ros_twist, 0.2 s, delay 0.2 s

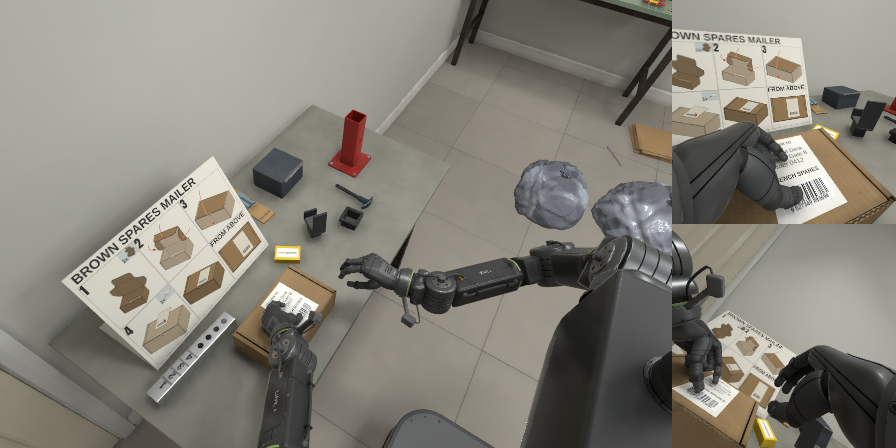R 500 -130 168, 69 21 -69, 71 0 71, 17, tips 13 24 104, 20 54 105, 5 54 105, -9 34 55, -18 33 50. L 585 -23 98, 0 -67 -75, -100 0 0, 22, tips 11 -15 104, 12 -62 105, 5 -36 62, -8 -34 56, -18 -33 50. Base. Camera 328 319 975, 27 -56 -79, -85 -52 7

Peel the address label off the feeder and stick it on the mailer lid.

right_twist: {linear: {x: 0.000, y: 0.000, z: 0.000}, angular: {x: 0.00, y: 0.00, z: 0.00}}
right_gripper: {position: 0.017}
right_thumb: {thumb_x: 0.000, thumb_y: 0.000, thumb_z: 0.000}
right_index: {index_x: 0.000, index_y: 0.000, index_z: 0.000}
right_middle: {middle_x: 0.000, middle_y: 0.000, middle_z: 0.000}
right_ring: {ring_x: 0.000, ring_y: 0.000, ring_z: 0.000}
right_little: {little_x: 0.000, little_y: 0.000, little_z: 0.000}
left_twist: {linear: {x: -0.001, y: -0.010, z: -0.025}, angular: {x: 0.00, y: 0.00, z: 0.00}}
left_gripper: {position: 0.021}
left_thumb: {thumb_x: 0.003, thumb_y: -0.009, thumb_z: 0.000}
left_index: {index_x: 0.000, index_y: 0.000, index_z: 0.000}
left_middle: {middle_x: 0.000, middle_y: 0.000, middle_z: 0.000}
left_ring: {ring_x: 0.000, ring_y: 0.000, ring_z: 0.000}
left_little: {little_x: 0.000, little_y: 0.000, little_z: 0.000}
cmd_vel: {linear: {x: 0.000, y: 0.000}, angular: {z: 0.00}}
